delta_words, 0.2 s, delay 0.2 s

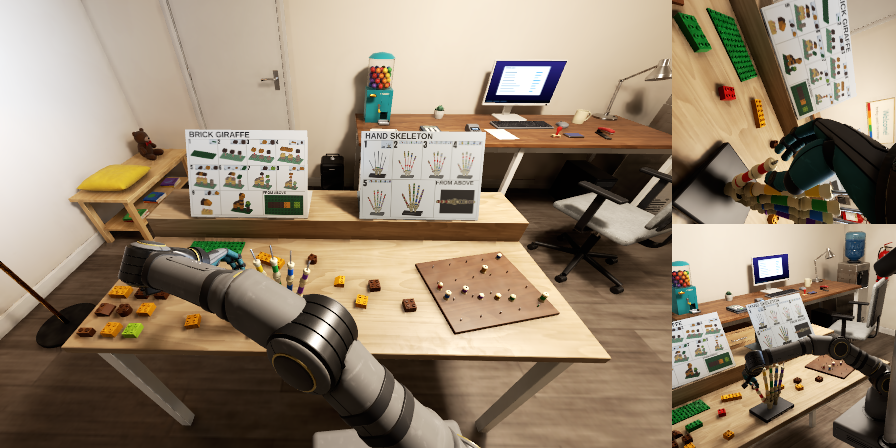R -235 482 407, 43 90 4, 3 -6 100, 24, tips 12 21 105, 20 58 105, 5 58 106. Base. Camera 1415, 0 62 79, 100 0 0

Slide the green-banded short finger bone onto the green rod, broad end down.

R right 45 up 101 away 1 tipaway 2 cw 5 tipleft 3 open 1t500500500i500500500m500500500 B500500500
